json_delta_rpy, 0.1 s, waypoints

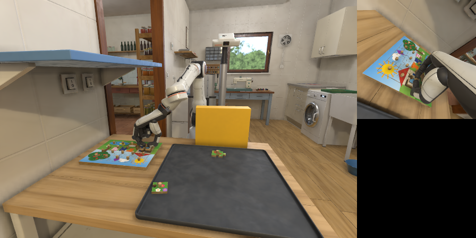R 568 -217 31, 0 -5 -100, -3 -100 5, 0, tips 25 51 154, 26 78 156, 9 64 89, -14 61 79, -31 60 72. Base. Camera 1303 81 377, -95 -18 -26, -19 98 -1

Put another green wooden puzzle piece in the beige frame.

{"arm": {"position": {"x": -0.2, "y": 1.0, "z": -5.5}, "rotation": {"roll": -0.3, "pitch": 0.0, "yaw": -0.5}, "thumb": {"thumb_x": 0.9, "thumb_y": 6.7, "thumb_z": -2.9}, "index": {"index_x": 1.2, "index_y": -6.6, "index_z": -3.1}, "middle": {"middle_x": 0.0, "middle_y": 0.4, "middle_z": 0.9}, "ring": {"ring_x": -0.2, "ring_y": 0.3, "ring_z": -0.4}, "little": {"little_x": 1.0, "little_y": -1.0, "little_z": -0.2}}, "base": {"forward": 0.1, "left": 0.2, "turn_left": 0.0}}
